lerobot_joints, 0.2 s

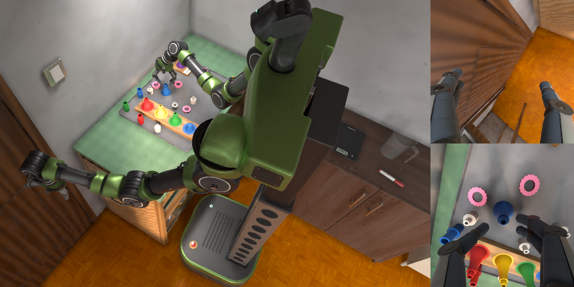R joints 27 20 78 32 -73 127, 605 -418 91, 0 0 -100, -91 -42 -1, 46, tips 0 -32 146, 12 31 147, -12 31 147. L joints 12 35 64 0 -111 0, 707 354 145, 47 10 -88, -86 -18 -48, 126, tips 0 75 145, 12 -74 147, -12 -74 147. Torso joints 718. Base. Camera 4 596 1325, 14 -53 -84, -92 -39 9
{"right_j1.pos": 26.5, "right_j2.pos": 20.3, "right_j3.pos": 78.4, "right_j4.pos": 31.8, "right_j5.pos": -73.3, "right_j6.pos": 126.6, "right_grip.pos": 36, "right_thumb_x.pos": 0.0, "right_thumb_y.pos": -31.5, "right_thumb_z.pos": 145.8, "right_index_x.pos": 11.5, "right_index_y.pos": 31.3, "right_index_z.pos": 147.0, "right_middle_x.pos": -11.5, "right_middle_y.pos": 31.0, "right_middle_z.pos": 146.5, "left_j1.pos": 12.0, "left_j2.pos": 35.4, "left_j3.pos": 64.3, "left_j4.pos": -0.1, "left_j5.pos": -110.8, "left_j6.pos": -0.1, "left_grip.pos": 100, "left_thumb_x.pos": 0.0, "left_thumb_y.pos": 75.2, "left_thumb_z.pos": 145.4, "left_index_x.pos": 11.5, "left_index_y.pos": -74.1, "left_index_z.pos": 146.5, "left_middle_x.pos": -11.5, "left_middle_y.pos": -74.1, "left_middle_z.pos": 146.5, "t1.pos": 717.8, "forward.pos": 0.0, "left.pos": 0.0, "turn_left.pos": 0.0}

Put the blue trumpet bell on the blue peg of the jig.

{"right_j1.pos": 26.2, "right_j2.pos": 20.1, "right_j3.pos": 75.5, "right_j4.pos": 31.5, "right_j5.pos": -70.4, "right_j6.pos": 125.6, "right_grip.pos": 28, "right_thumb_x.pos": 0.0, "right_thumb_y.pos": -25.5, "right_thumb_z.pos": 145.8, "right_index_x.pos": 11.5, "right_index_y.pos": 25.9, "right_index_z.pos": 147.0, "right_middle_x.pos": -11.5, "right_middle_y.pos": 26.4, "right_middle_z.pos": 146.5, "left_j1.pos": 12.0, "left_j2.pos": 35.4, "left_j3.pos": 64.3, "left_j4.pos": -0.1, "left_j5.pos": -110.8, "left_j6.pos": -0.1, "left_grip.pos": 100, "left_thumb_x.pos": 0.0, "left_thumb_y.pos": 75.2, "left_thumb_z.pos": 145.4, "left_index_x.pos": 11.5, "left_index_y.pos": -74.1, "left_index_z.pos": 146.5, "left_middle_x.pos": -11.5, "left_middle_y.pos": -74.1, "left_middle_z.pos": 146.5, "t1.pos": 717.7, "forward.pos": 0.1, "left.pos": -0.1, "turn_left.pos": 0.0}
